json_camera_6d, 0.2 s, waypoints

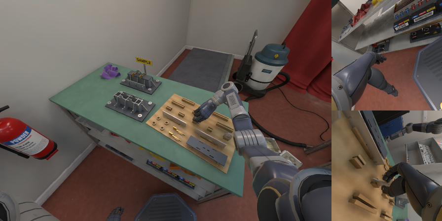R 189 45 737, -48 37 79, -53 59 -61, 15, tips 14 32 125, 24 62 125, 6 62 126, -10 40 66, -22 39 60. L -274 672 723, 0 65 76, 6 76 -65, 96, tips 15 12 123, 21 -106 124, 4 -106 125, -13 -107 122, -28 -104 102. Base. Head -4 49. Camera 1509, 0 -65 -76
{"right": {"position": [0.189, 0.045, 0.737], "rotation": [0.692, 0.717, 0.085, -0.535, 0.589, -0.606], "gripper": 0.015, "thumb": [0.014, 0.032, 0.125], "index": [0.024, 0.062, 0.125], "middle": [0.006, 0.062, 0.126], "ring": [-0.010, 0.040, 0.066], "little": [-0.022, 0.039, 0.060]}, "left": {"position": [-0.274, 0.672, 0.723], "rotation": [0.998, -0.049, 0.041, 0.064, 0.755, -0.653], "gripper": 0.096, "thumb": [0.015, 0.012, 0.123], "index": [0.021, -0.106, 0.124], "middle": [0.004, -0.106, 0.125], "ring": [-0.013, -0.107, 0.122], "little": [-0.028, -0.104, 0.102]}, "base": [0.000, 0.000, 0.000], "head": [-0.063, 0.857]}

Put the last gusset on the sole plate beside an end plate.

{"right": {"position": [0.189, 0.049, 0.741], "rotation": [0.693, 0.717, 0.081, -0.538, 0.588, -0.604], "gripper": 0.016, "thumb": [0.014, 0.032, 0.125], "index": [0.024, 0.062, 0.126], "middle": [0.006, 0.062, 0.126], "ring": [-0.010, 0.040, 0.066], "little": [-0.021, 0.039, 0.060]}, "left": {"position": [-0.274, 0.672, 0.723], "rotation": [0.998, -0.050, 0.040, 0.064, 0.756, -0.652], "gripper": 0.096, "thumb": [0.015, 0.012, 0.123], "index": [0.021, -0.106, 0.124], "middle": [0.004, -0.106, 0.125], "ring": [-0.013, -0.107, 0.122], "little": [-0.028, -0.104, 0.102]}, "base": [0.000, 0.000, 0.000], "head": [-0.064, 0.857]}
